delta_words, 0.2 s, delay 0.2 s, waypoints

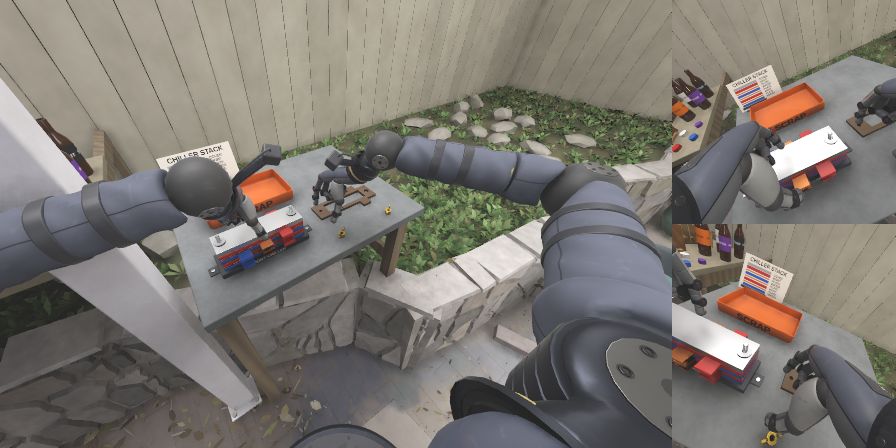R -28 400 480, -24 96 -16, -58 -1 82, 43, tips 15 7 124, 15 87 125, 7 44 73, -10 40 62, -22 39 56. L -169 356 380, 23 96 18, 58 1 -82, 43, tips 15 -7 124, 15 -87 126, 6 -44 73, -10 -40 65, -22 -39 56. Base. Camera 466, 0 69 73, 100 0 0

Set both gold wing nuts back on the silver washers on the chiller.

R right 39 down 2 away 13 tipaway 0 close 1t500500500i499500500m500500501r500500500l501500501 L right 50 up 8 away 18 tipaway 1 ccw 1t500500500i500500500m500500500r500500501l501500502 B500500501
